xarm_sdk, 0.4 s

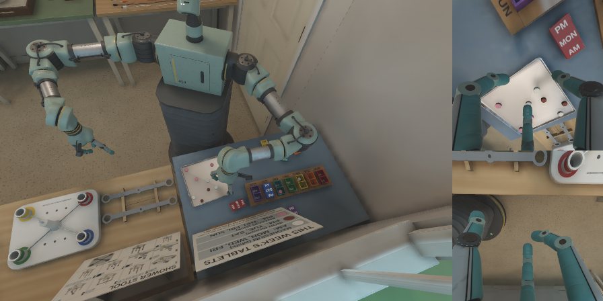R 443 -366 99, 0 0 -100, 1 -100 0, 62, tips 0 -85 146, 13 8 147, -14 8 147. L 436 247 63, -1 0 -100, 89 46 0, 76, tips 0 53 147, 37 -21 144, -37 -21 144. Base. Camera 759 251 959, -47 -4 -88, -22 97 7
right.set_servo_cartesian([443.4, -366.1, 98.9, -179.9, 0.3, 0.6])
right.set_gripper_position(370)
right.move_thumb(0.0, -85.3, 146.4)
right.move_index(13.5, 7.9, 146.8)
right.move_middle(-13.7, 8.1, 146.6)
left.set_servo_cartesian([436.5, 246.7, 63.3, -179.7, -0.3, 117.7])
left.set_gripper_position(454)
left.move_thumb(0.0, 53.3, 146.8)
left.move_index(36.5, -21.1, 144.2)
left.move_middle(-36.7, -21.3, 143.7)
base.move(0.0, 0.0, 0.0)

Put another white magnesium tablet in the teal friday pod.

right.set_servo_cartesian([443.2, -366.5, 98.8, -179.9, 0.2, 0.6])
right.set_gripper_position(365)
right.move_thumb(0.0, -84.6, 146.4)
right.move_index(13.3, 7.7, 146.7)
right.move_middle(-13.7, 8.0, 146.6)
left.set_servo_cartesian([458.1, 207.7, 34.8, -179.9, 0.1, 117.4])
left.set_gripper_position(250)
left.move_thumb(0.0, 35.5, 137.0)
left.move_index(20.3, -12.2, 132.7)
left.move_middle(-20.1, -11.6, 132.7)
